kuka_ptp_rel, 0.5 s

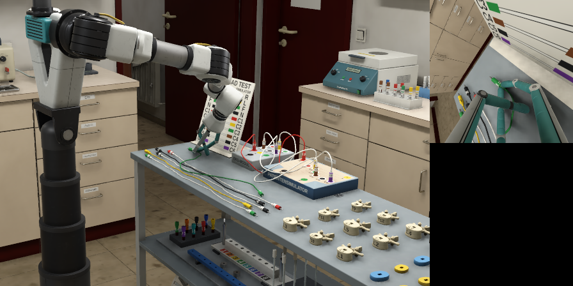R joints 76 13 -106 65 121 -42 119, 624 130 12, -6 62 -79, 8 -78 -62, 33, tips 0 53 154, 6 2 198, -8 3 198. Torso joints 489. Base. Camera -838 -1829 763, 60 75 -28, 79 -62 2

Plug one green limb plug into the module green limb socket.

PTP_REL {A1 15.96, A2 1.56, A3 -8.84, A4 10.74, A5 -4.38, A6 -7.59, A7 10.39}
GRIP(17.8)
SET_torso({t1 -2.1})
